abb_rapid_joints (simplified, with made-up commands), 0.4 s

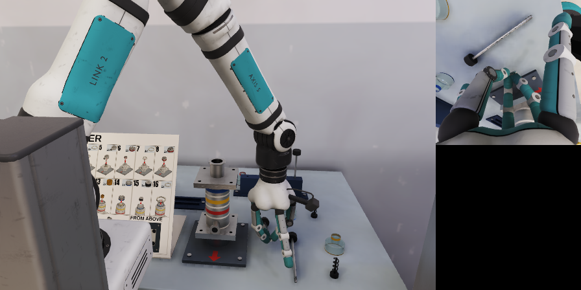R joints 50 22 123 0 35 -141, 342 -331 57, 0 0 -100, -3 100 0, 3, tips 0 -9 147, 100 -33 140, 7 7 148, -5 6 146, -89 -29 145. Torso joints 688. Base. Camera -326 -287 520, 94 11 -34, 11 -99 -1
MoveAbsJ [49.6,22.3,122.6,0.0,35.1,-141.1], v10, fine, tool0;
g_MoveTo 2.6;
Set_thumb [0.0,-9.1,146.6];
Set_index [100.0,-32.8,139.9];
Set_middle [7.3,7.4,147.8];
Set_ring [-5.3,6.4,146.1];
Set_little [-88.6,-28.6,145.2];
Set_torso [688.3];
Set_base [0.0,0.0,0.0];

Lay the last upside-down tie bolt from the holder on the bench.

MoveAbsJ [50.6,26.6,123.6,-0.4,29.7,-141.6], v100, fine, tool0;
g_MoveTo 0.0;
Set_thumb [2.0,0.4,140.8];
Set_index [99.6,-32.4,140.6];
Set_middle [0.7,1.2,142.9];
Set_ring [0.4,-1.6,140.2];
Set_little [-89.3,-28.6,145.3];
